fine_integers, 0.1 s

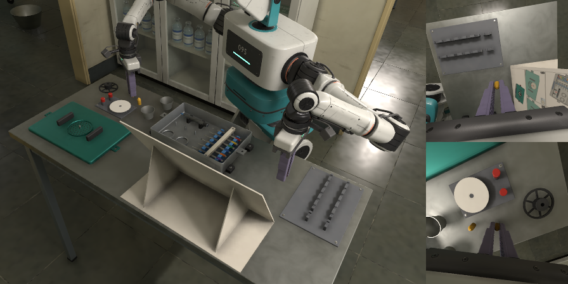R 459 -287 871, 0 -1 -100, -11 -99 1, 13. L 318 447 989, 0 1 -100, 91 40 0, 13. Base. Camera 893 914 1714, -43 -61 -66, -84 54 5
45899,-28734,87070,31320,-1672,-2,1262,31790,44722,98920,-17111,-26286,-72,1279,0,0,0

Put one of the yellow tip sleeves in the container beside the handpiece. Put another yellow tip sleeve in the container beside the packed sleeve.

45901,-28746,87039,31338,-1672,8,0,30448,39657,98894,-17134,-26275,13,36,-3,6,3
